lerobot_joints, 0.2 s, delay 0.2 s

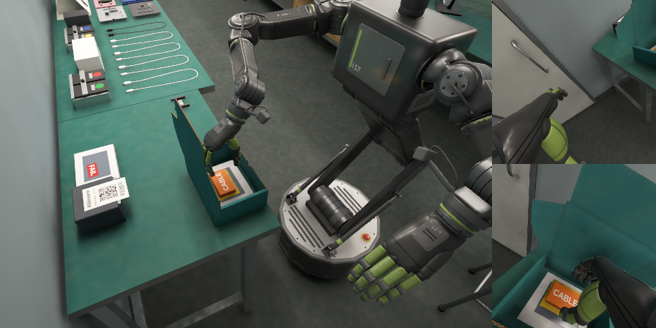R joints 84 22 -92 91 -130 66 -98, 567 4 114, 1 20 -98, 100 0 1, 61, tips 15 9 125, 21 85 126, 4 85 125, -13 85 122, -28 87 109. L joints 17 62 15 114 63 -94 14, 430 435 213, 0 0 -100, -100 0 0, 96, tips 15 36 106, 21 -129 107, 4 -130 109, -13 -130 105, -30 -124 85. Torso joints 399. Base. Camera 765 507 727, -31 -59 -75, -89 46 1
{"right_j1.pos": 83.7, "right_j2.pos": 21.9, "right_j3.pos": -91.6, "right_j4.pos": 91.5, "right_j5.pos": -130.3, "right_j6.pos": 65.6, "right_j7.pos": -97.7, "right_grip.pos": 64, "right_thumb_x.pos": 14.9, "right_thumb_y.pos": 8.7, "right_thumb_z.pos": 124.6, "right_index_x.pos": 20.9, "right_index_y.pos": 84.8, "right_index_z.pos": 125.5, "right_middle_x.pos": 4.4, "right_middle_y.pos": 84.6, "right_middle_z.pos": 125.2, "right_ring_x.pos": -13.0, "right_ring_y.pos": 85.3, "right_ring_z.pos": 121.6, "right_little_x.pos": -27.7, "right_little_y.pos": 87.4, "right_little_z.pos": 109.3, "left_j1.pos": 17.0, "left_j2.pos": 62.3, "left_j3.pos": 15.2, "left_j4.pos": 113.6, "left_j5.pos": 63.5, "left_j6.pos": -94.1, "left_j7.pos": 14.1, "left_grip.pos": 100, "left_thumb_x.pos": 15.2, "left_thumb_y.pos": 36.3, "left_thumb_z.pos": 106.3, "left_index_x.pos": 21.1, "left_index_y.pos": -129.5, "left_index_z.pos": 107.2, "left_middle_x.pos": 3.8, "left_middle_y.pos": -130.2, "left_middle_z.pos": 108.8, "left_ring_x.pos": -12.7, "left_ring_y.pos": -130.4, "left_ring_z.pos": 104.6, "left_little_x.pos": -30.4, "left_little_y.pos": -124.1, "left_little_z.pos": 84.6, "t1.pos": 399.3, "forward.pos": 0.0, "left.pos": 0.0, "turn_left.pos": 0.0}

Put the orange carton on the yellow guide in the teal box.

{"right_j1.pos": 82.0, "right_j2.pos": 28.9, "right_j3.pos": -88.4, "right_j4.pos": 98.1, "right_j5.pos": -131.8, "right_j6.pos": 64.1, "right_j7.pos": -90.1, "right_grip.pos": 100, "right_thumb_x.pos": 15.9, "right_thumb_y.pos": -30.9, "right_thumb_z.pos": 112.7, "right_index_x.pos": 20.9, "right_index_y.pos": 128.8, "right_index_z.pos": 107.7, "right_middle_x.pos": 4.4, "right_middle_y.pos": 129.9, "right_middle_z.pos": 108.6, "right_ring_x.pos": -12.0, "right_ring_y.pos": 131.0, "right_ring_z.pos": 105.0, "right_little_x.pos": -29.8, "right_little_y.pos": 123.2, "right_little_z.pos": 86.0, "left_j1.pos": 21.7, "left_j2.pos": 60.4, "left_j3.pos": 5.9, "left_j4.pos": 122.9, "left_j5.pos": 54.2, "left_j6.pos": -91.6, "left_j7.pos": 22.0, "left_grip.pos": 100, "left_thumb_x.pos": 15.1, "left_thumb_y.pos": 36.5, "left_thumb_z.pos": 106.1, "left_index_x.pos": 21.0, "left_index_y.pos": -129.7, "left_index_z.pos": 106.8, "left_middle_x.pos": 3.9, "left_middle_y.pos": -130.5, "left_middle_z.pos": 108.6, "left_ring_x.pos": -12.6, "left_ring_y.pos": -130.9, "left_ring_z.pos": 104.2, "left_little_x.pos": -31.1, "left_little_y.pos": -125.5, "left_little_z.pos": 83.6, "t1.pos": 399.3, "forward.pos": 0.0, "left.pos": 0.0, "turn_left.pos": 0.0}
